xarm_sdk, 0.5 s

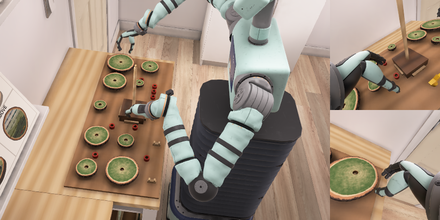R 552 -349 54, 8 33 -94, 98 -22 0, 38, tips 12 14 105, 20 65 106, 5 65 105. L 415 129 111, -3 -37 -93, -100 9 0, 76, tips 12 5 105, 18 -84 106, 4 -83 106. Base. Camera 347 1019 1083, -2 -69 -72, -99 -8 10
right.set_servo_cartesian([552.1, -348.5, 54.2, -180.0, -20.0, 77.2])
right.set_gripper_position(402)
right.move_thumb(12.4, 14.1, 104.5)
right.move_index(19.5, 64.9, 105.7)
right.move_middle(4.9, 64.9, 105.0)
left.set_servo_cartesian([414.5, 128.9, 111.1, -179.9, -22.0, -95.5])
left.set_gripper_position(805)
left.move_thumb(12.5, 5.2, 104.8)
left.move_index(18.2, -84.1, 105.6)
left.move_middle(3.8, -83.4, 105.7)
base.move(0.0, 0.0, 0.0)

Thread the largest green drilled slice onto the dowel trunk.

right.set_servo_cartesian([552.6, -345.6, 55.0, -180.0, -20.0, 77.3])
right.set_gripper_position(408)
right.move_thumb(12.5, 14.2, 104.5)
right.move_index(19.6, 65.1, 105.3)
right.move_middle(4.9, 64.0, 105.2)
left.set_servo_cartesian([414.5, 128.9, 111.3, -179.9, -22.1, -95.5])
left.set_gripper_position(806)
left.move_thumb(12.8, 4.9, 104.7)
left.move_index(18.1, -84.1, 105.6)
left.move_middle(3.9, -83.7, 105.7)
base.move(0.0, 0.1, 0.0)
